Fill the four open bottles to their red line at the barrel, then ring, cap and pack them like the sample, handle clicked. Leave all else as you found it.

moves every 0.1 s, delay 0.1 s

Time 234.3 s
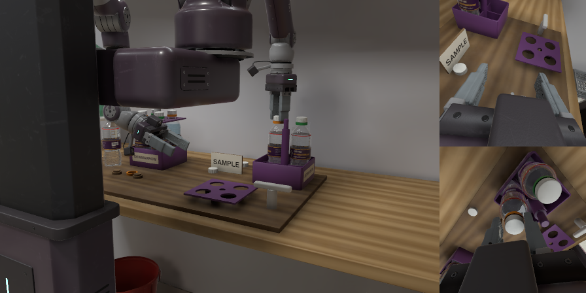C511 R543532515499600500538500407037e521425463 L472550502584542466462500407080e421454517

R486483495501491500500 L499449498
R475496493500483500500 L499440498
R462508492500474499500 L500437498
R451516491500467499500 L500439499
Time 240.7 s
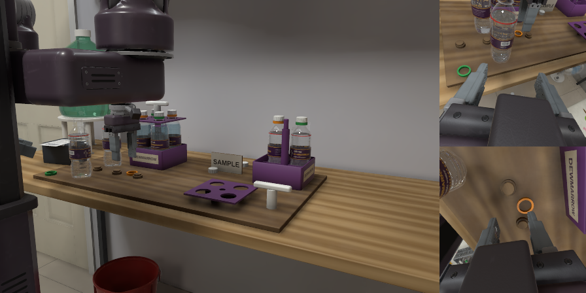C511 R429565516500600499564500577048e440448481 L374549488576543548553500416080e312458456

R506520505
R502517501
R501514499
R501509499 L500500498
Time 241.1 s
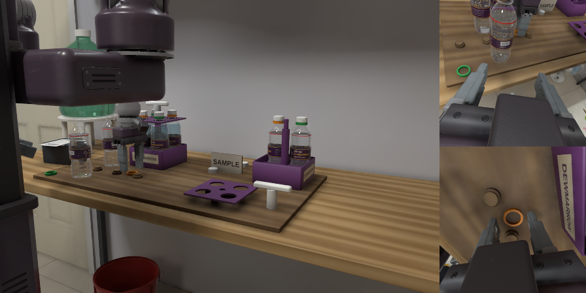C511 R432573519500600499564500577048e441456483 L374549488576543549553500416080e312458456

R501505499
R500502499
R500501498
hold
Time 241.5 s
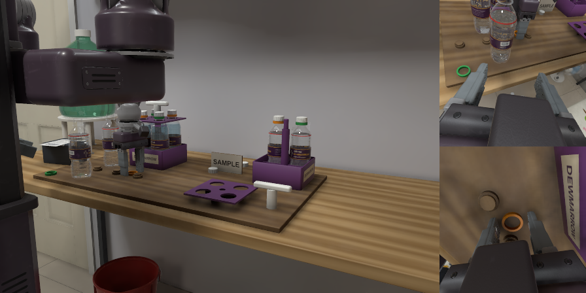C511 R432575520500600500564500577048e441457483 L374549488576543548553500415080e312458456

R500500498500500500482
R500501498
hold
hold
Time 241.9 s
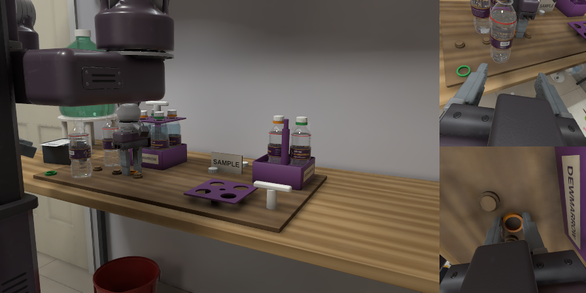C511 R432576520500600500564500577033e441457483 L374549488576543548553500415080e312458456

hold
R501500498501500500497
hold
R500500498500500500497
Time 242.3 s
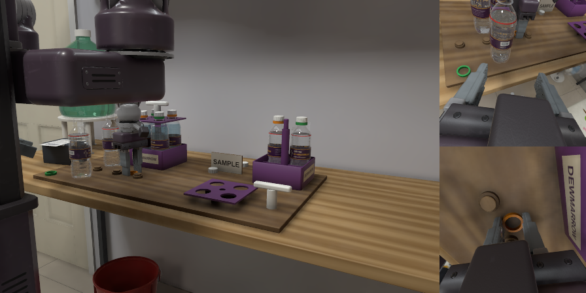C511 R432576519500600500564500577033e441457483 L374549488576543548553500415080e312458456

R500500498500500500497
R500498498 L501501500500499500500
R500486498 L512501513500494500500
R499471498500498501500 L524501526500488500500
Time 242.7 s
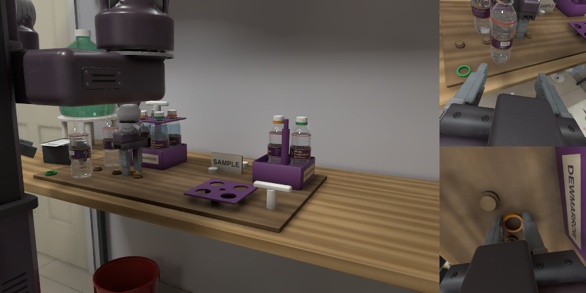C511 R432575519500600500564500577033e441454482 L375549489575543550555500416080e313459458

R495460497500491503500 L528501529500486500500
R490454496500484505500 L525501524500488500500
R485448495501478507500 L514501511500492500500
R482444494501474508500 L503500501
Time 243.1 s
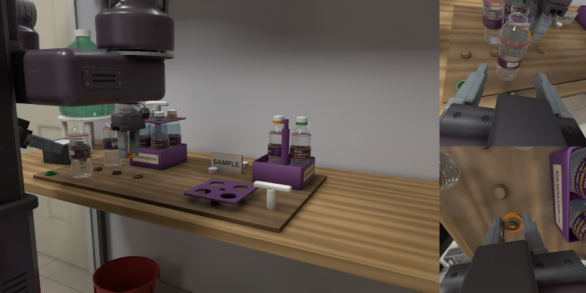C511 R429556519494600501550502587033e442437477 L387550502566542562568500427080e318463467

R478443492501473509500
R475444492501471510500 L499500496
R470450492500470510500
R465460490500472509500
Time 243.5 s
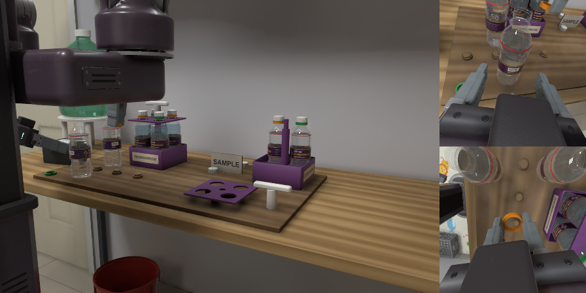C511 R419532517481598499510503599033e442421469 L386549502565542563570500428080e318463467

R462476489500476508500
R461491489501479508500
R466502490501482507500
R475506492500486505500
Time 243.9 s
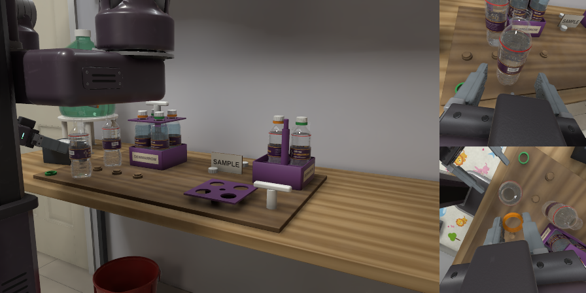C511 R403523513472596492475501597033e437421467 L387549502565542563570500428080e319463467

R487505494500492503500
R496503497
hold
R500500498
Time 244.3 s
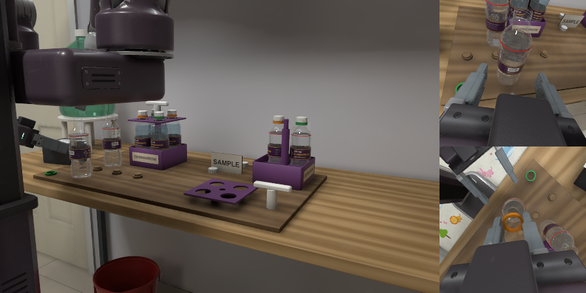C511 R398525512470595489466500594033e435423468 L387549502565542563570500428080e319463467

hold
R500503497
R499505497
R499506497
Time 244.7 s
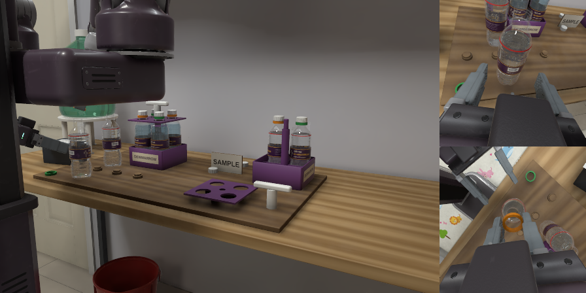C511 R398525512470595489466500594033e435423468 L387549502565542563570500428080e319463467

R499506497
R499506497
R500505497
R500506498
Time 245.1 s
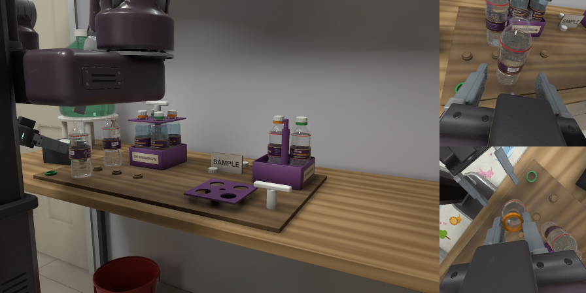C511 R397528512470595489466500594033e435425469 L387549502565542563570500428080e319463467

R500506498
R500506498
R500506498
R500505498
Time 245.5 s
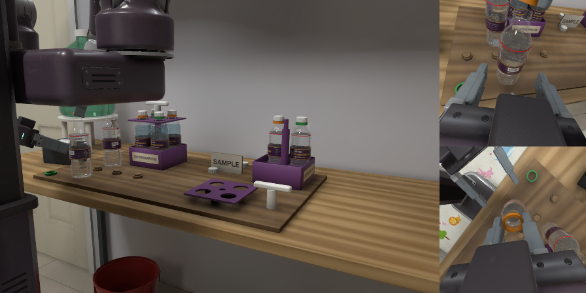C511 R397530512470595489466500594033e434427470 L387549502565542563570500428080e319463467

R499503497
R498501497
R498500497
R499501497502500496500
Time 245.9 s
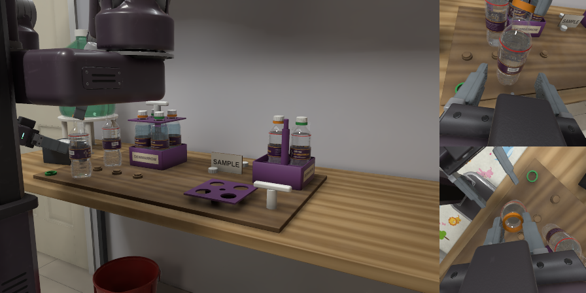C511 R396531512470595489466500594033e434427470 L387549502565542563570500428080e319463467

R499502497504500490500
R499502498505500486500
R500503498506500485500
R500504498506500487500
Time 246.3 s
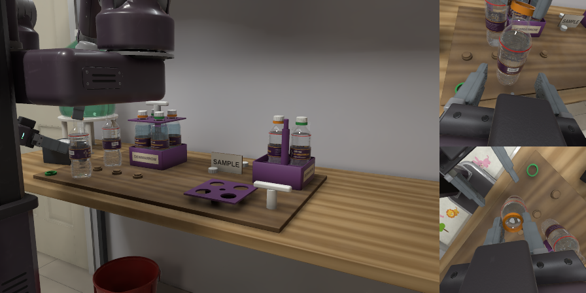C511 R396532511485599494466500594033e428426467 L387549502565542563570500428080e319463467

R500505499505500489500
R501506499504500491500
R501506498
R501506498
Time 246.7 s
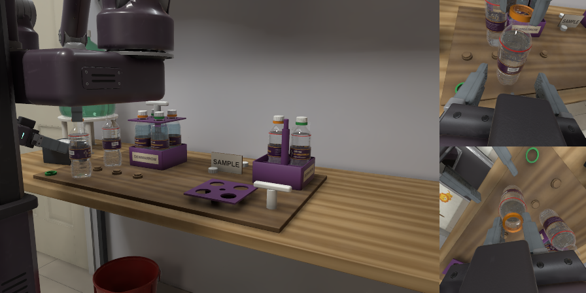C511 R396534511499600500465500594033e424428466 L387549502565542563570500428080e319463467

R501505498
R501503498
hold
hold
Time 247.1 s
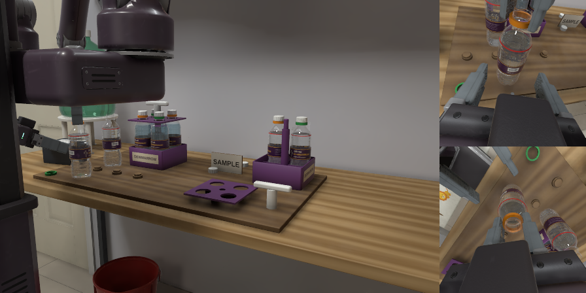C511 R396535511499600500465499594033e423429466 L387549502565542563570500428080e319463467

hold
hold
R500500498500500500513
hold
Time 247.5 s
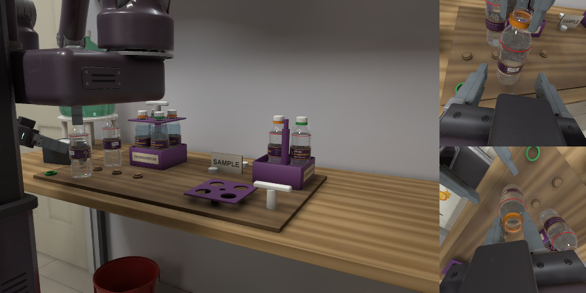C511 R396535511499600500465500594033e423429466 L387549502565542563570500428080e319463467

hold
hold
R501494498
R502480498500501500500
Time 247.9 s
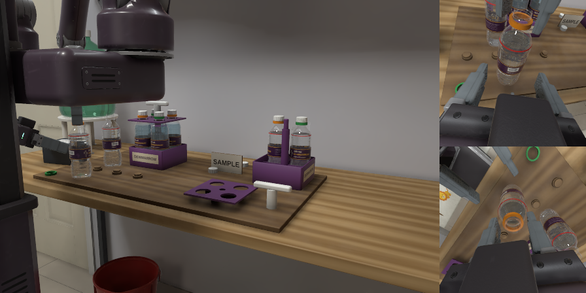C511 R396535511499600500465500594046e424428466 L387549502565542563570500428080e319463467

R506475499500504500500
R514483499500510500503
R526496500500518499500
R539508503500527499500
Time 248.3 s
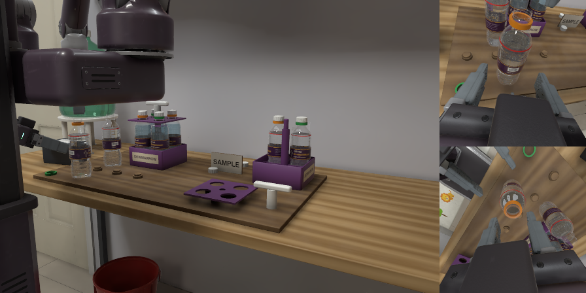C511 R400527512499600500476499597049e428422464 L387549502565542563570500428080e319463467

R549516504499535500500
R556518504500539500500
R559519503500541499500
R560519503500542499500
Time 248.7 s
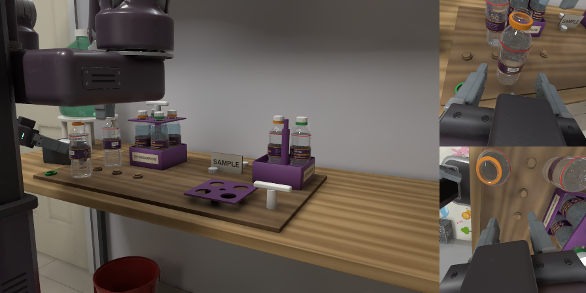C511 R422533514499600500529500596049e440422469 L387549502565542563570500428080e319463467

R559519504500542499500
R560520504500542499500
R560519505501542499500
R559519505501542499500
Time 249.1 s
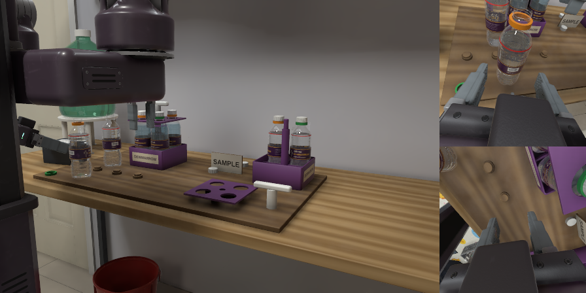C511 R449542516499600499581501559049e455427474 L387549502565542563570500428080e318463467

R557518506500541499500
R557518507500540499500
R556518508501539499500
R555518508501539499500
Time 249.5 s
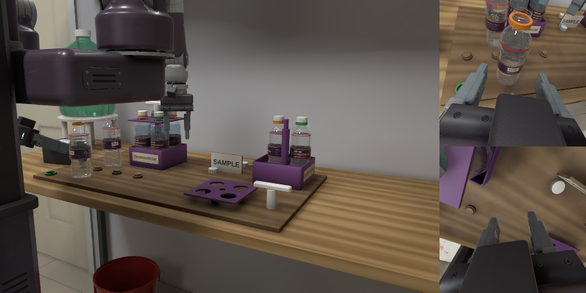C511 R473549520499600499600501501049e471434478 L387549502565542563570500428080e318463467

R550516507501536499500
R540512506501528499500
R527508503501519499500
R512504500500509499500
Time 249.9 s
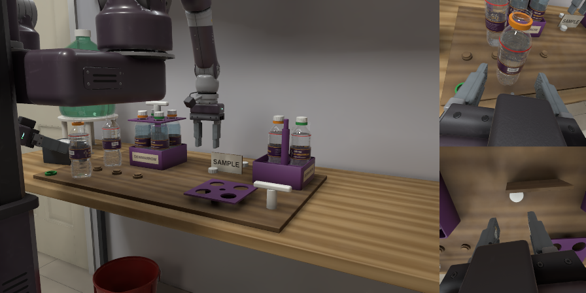C511 R493556523499600499589500454049e482442479 L387549502565543563570500428080e318463466

hold
R500500499
hold
R500508499
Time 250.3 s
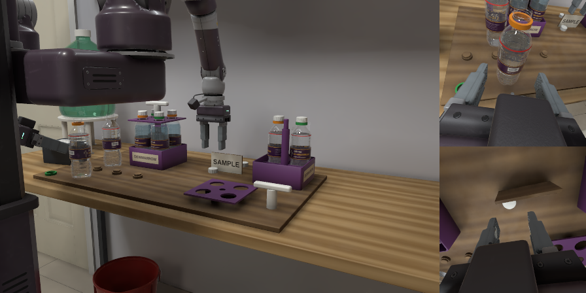C511 R495556523500600499587500450049e482442479 L386549502565542563570500428080e318463467

R499523502501500500500
R498531504
R499530503
R499525501501499499500
